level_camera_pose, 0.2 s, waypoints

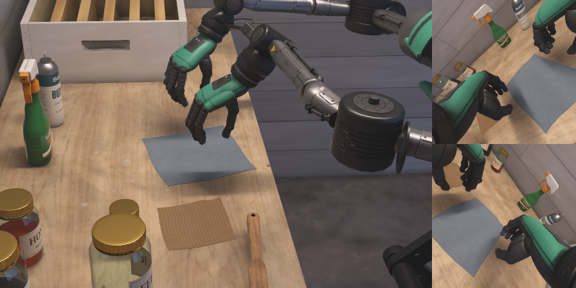R -38 686 1334, 2 100 1, -83 2 -56, 32, tips 15 23 124, 21 70 125, 4 70 125, -12 71 122, -28 73 109. L 10 677 1165, 2 100 1, 100 -2 6, 32, tips 15 -23 124, 21 -70 125, 4 -70 125, -12 -71 122, -27 -73 109. Camera 1664, 1 52 86, 100 -2 0
R491672584502600501417502444032t500500500i500500500m500500500r500500500l500500500 L503669541502600501600498506032t500500500i500500500m500500500r500500500l500500500

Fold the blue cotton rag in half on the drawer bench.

R488676583501600501420502440032i500499500r500501500 L502674544501600501600499506032t500501500r500499500
